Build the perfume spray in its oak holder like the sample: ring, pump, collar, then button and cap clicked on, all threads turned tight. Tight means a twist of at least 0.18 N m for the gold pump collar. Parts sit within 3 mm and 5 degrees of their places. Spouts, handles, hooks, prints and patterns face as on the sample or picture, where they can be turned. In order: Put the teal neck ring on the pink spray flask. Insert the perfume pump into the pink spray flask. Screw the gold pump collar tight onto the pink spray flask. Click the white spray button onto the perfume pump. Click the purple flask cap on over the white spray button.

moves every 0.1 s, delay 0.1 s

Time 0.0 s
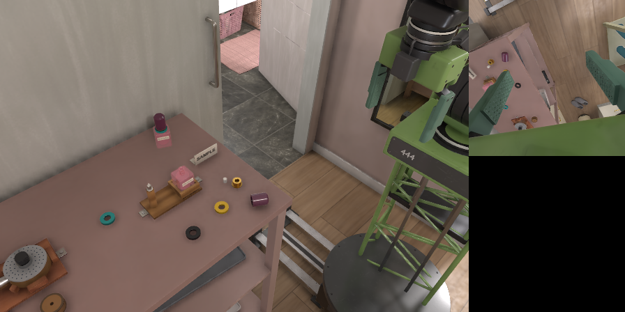C544 R570598380500600500557500418104e630446421

hold
B500502497
B500506490
B500511480
B500517469
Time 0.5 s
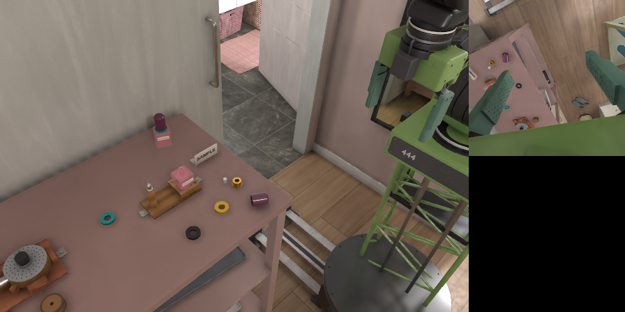C544 R570598381500600500555500416104e631446420

B499522459
B498527451
B497532444
B495537437
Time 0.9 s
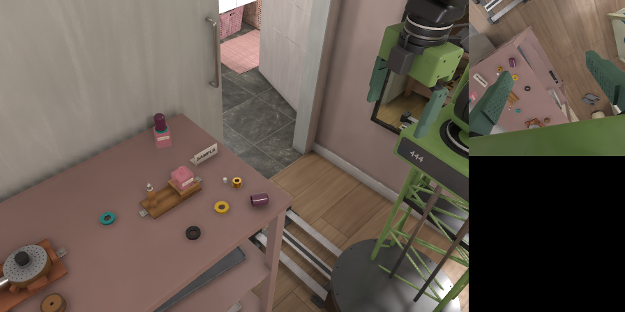C544 R570598384500600500543500410104e635446416

B493540431
B491542426
B488543423
B484544422
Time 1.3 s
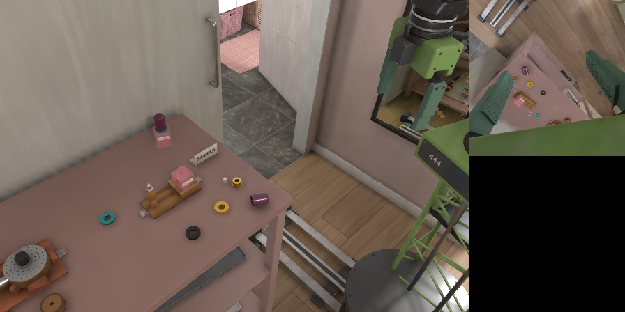C544 R575598390501600500523500403104e645446408

B481543422
B480541423
B479538425
B477534429
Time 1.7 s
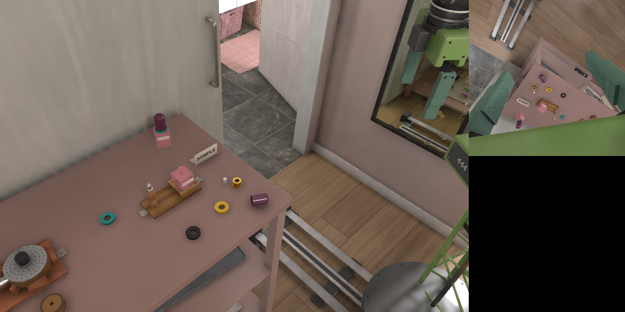C544 R585598398500600500499500400104e657446398

B477530434
B478526440
B480522448
B483518456
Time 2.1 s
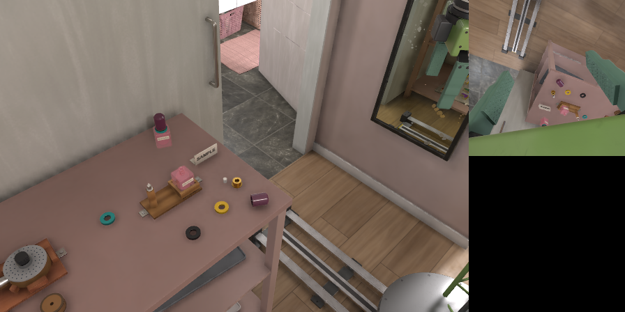C544 R598598406500600500479500402104e669446391

B486513465
B490508474
B494505485
B497502494
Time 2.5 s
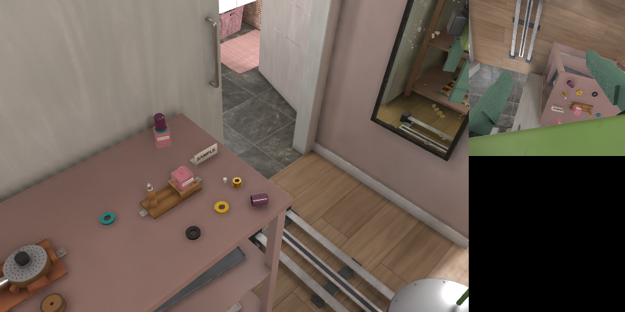C544 R606598410500600500470500405104e675446387

hold
hold
hold
hold
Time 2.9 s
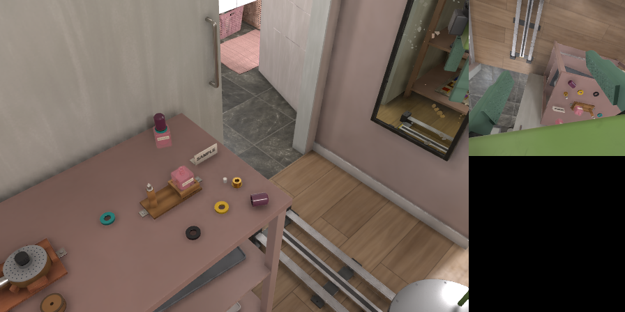C544 R606598410500600500469500405104e676446387

hold
hold
hold
hold
R487504500501496499500
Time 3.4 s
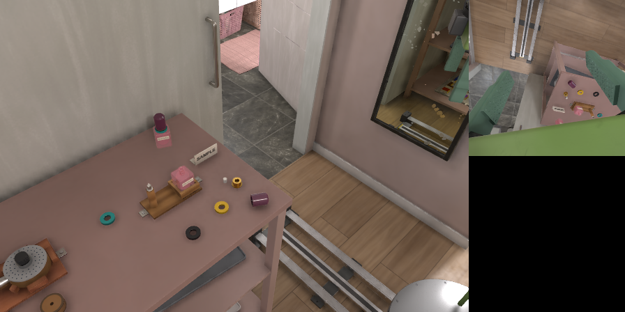C544 R606598410500600500469500405104e676446386

R472509500502491498472
R458513501504484496500
R451515502506478496500
R448516502508474497500
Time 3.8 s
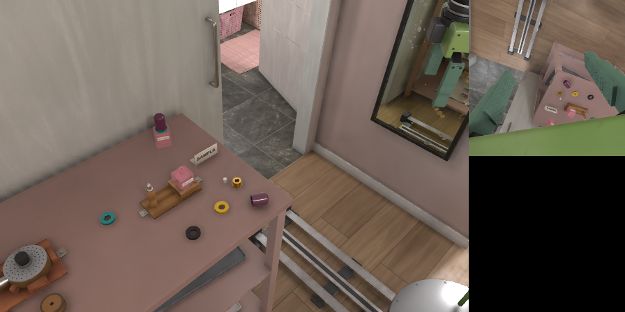C544 R595601410504600504483504402094e662447389

R447516502509473497500
R448516502509474498500
R447516502509474498500
R446516502509474498500
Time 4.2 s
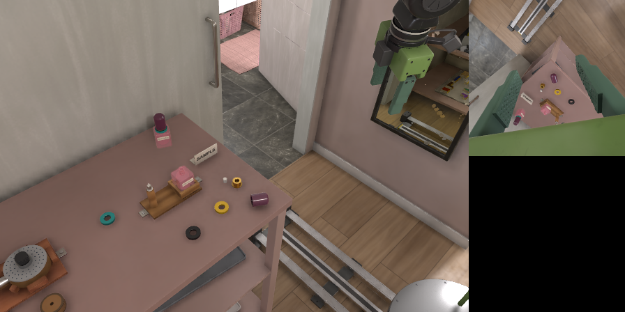C544 R572608411505598518523517404076e636453390

R446516502509475499500
R446517502509476499500
R446517502509476499500
R445517501508476500500
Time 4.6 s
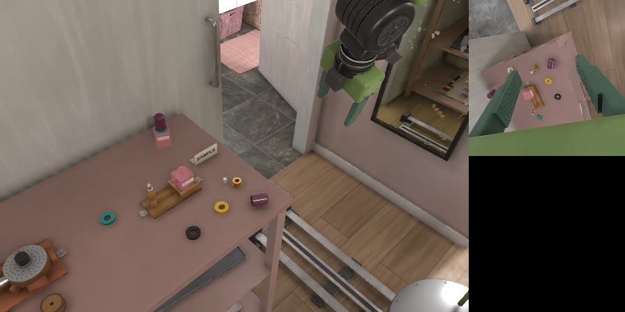C544 R549616412498595532557527423076e615460387

R446517501508477500500
R446517501508478499500
R445517501509478499500
R446517502509478500500
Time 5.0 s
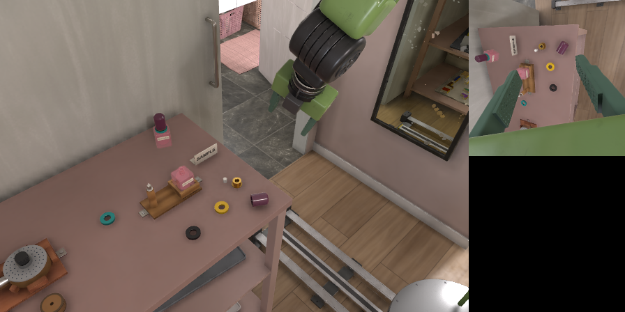C544 R524624412488590541581533451076e596470385

R446518501508478500500
R446519500508479500500
R446519500509479500500
R446519500509479500500
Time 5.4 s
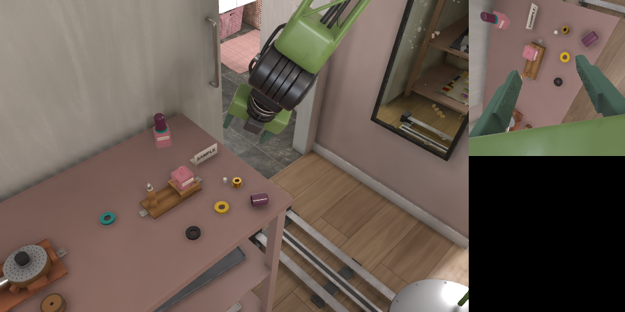C544 R500632412475585546592536484076e580481383

R446520500508479500500
R447520500508480500500
R448520500509480500500
R447521499509480501500
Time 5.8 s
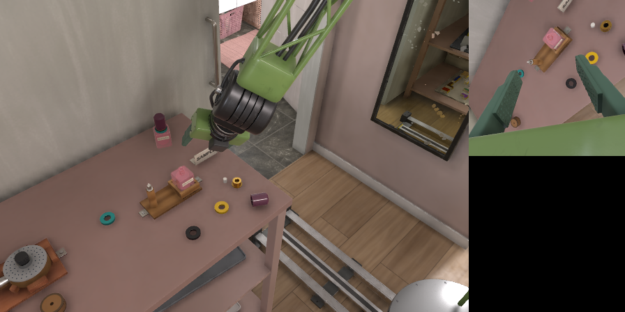C544 R477641412461580546592534518076e565494383

R447522499509480501500
R448523500510481500500
R449524500510481500500
R449525499509481501500
